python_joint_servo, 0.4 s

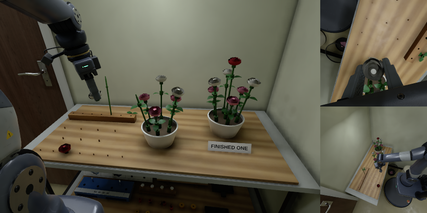R joints 2 11 101 -8 65 62, 415 -38 247, 6 -13 -99, 87 50 -1, 34. Torso joints 523. Base. Camera -108 -255 477, 88 1 -48, -1 -100 -4
arm.servo_j([0.027, 0.194, 1.758, -0.144, 1.128, 1.078])
arm.gripper.move(0.034)
torso.move(0.523)
base.move(0.000, 0.000, 0.000)

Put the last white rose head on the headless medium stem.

arm.servo_j([0.246, 0.173, 1.643, -0.177, 1.205, 0.854])
arm.gripper.move(0.032)
